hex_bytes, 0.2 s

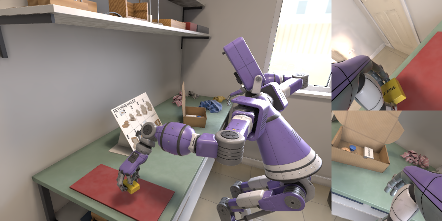R 550 460 1435, -1 100 -1, -80 0 60, 59, tips 15 10 124, 21 84 125, 4 84 125, -12 84 122. L -129 527 605, 0 100 0, 69 0 73, 37, tips 15 -20 124, 24 -72 125, 6 -73 125, -10 -42 57. Base. Camera 1410, 1 34 94, 100 -2 0

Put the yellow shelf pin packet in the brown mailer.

80080080080080080061280080080080080080080080080080080080089DA467A18027FF98EC438008008008008008008008008007FF7F07F2800800800
